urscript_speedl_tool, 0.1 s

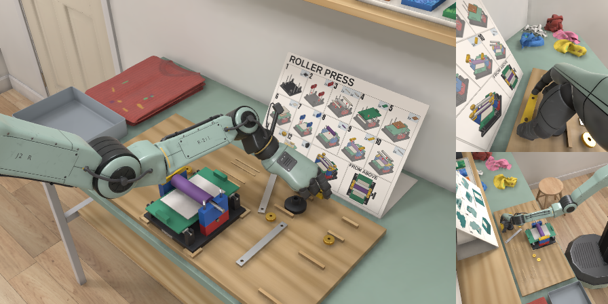R 176 906 984, 37 88 29, 65 -2 -76, 49, tips 19 8 149, 19 100 150, 8 52 79, -13 49 71. Base. Camera 965, -3 62 78, 100 4 0

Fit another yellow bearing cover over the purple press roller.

speedl(in_tool([-0.020, -0.020, -0.070, 0.18, 0.00, -0.31]), a=5)
rq_move(180)
set_thumb([0.000, 0.000, 0.000])
set_index([0.000, 0.000, 0.000])
set_middle([0.000, 0.011, -0.010])
set_ring([0.000, 0.008, -0.015])
set_base([0.000, 0.000, 0.00])
